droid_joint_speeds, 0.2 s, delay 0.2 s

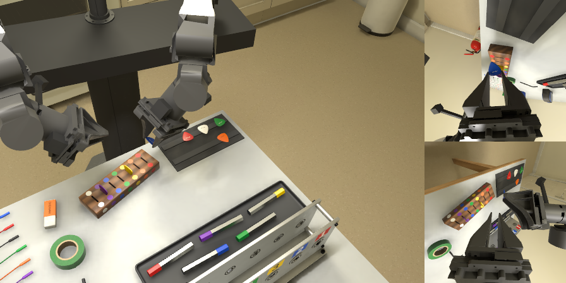R joints 9 39 73 48 48 20, 498 -107 132, 15 70 -70, 1 71 71, 14. L joints 26 52 57 48 54 -24, 504 -6 82, 4 -67 -74, 85 41 -32, 26. Camera 1039 -135 709, -58 30 -76, 39 92 6

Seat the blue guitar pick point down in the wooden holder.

[0.00, 0.00, 0.00, 0.00, 0.00, 0.00, 0.81, 0.03, 0.23, -0.43, 0.51, 0.47, 0.83, 0.67]
